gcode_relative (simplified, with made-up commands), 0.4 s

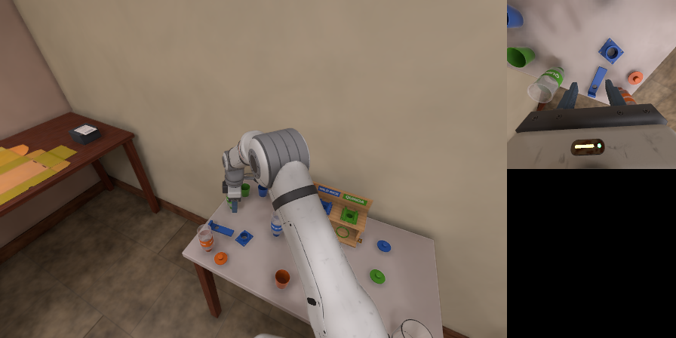R 595 357 148, -2 5 -100, -96 -26 1, 52. Base. Camera 7 166 856, 75 14 -65, 19 -98 0

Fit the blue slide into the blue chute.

G91 G1 X-14.4 Y66.6 Z-32.4 A-2.2 B-0.4 C-16.3 S51.9
